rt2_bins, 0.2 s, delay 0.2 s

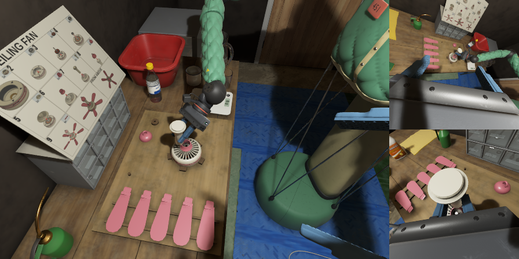R 771 98 154, 68 45 -58, 56 -83 0, 29. L 601 505 598, 52 -61 -60, -49 -79 38, 110. Camera 745 593 792, -5 -63 -77, -100 9 -1

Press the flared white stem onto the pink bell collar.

0 127 128 124 128 128 128 254 129 128 128 128 128 128 0
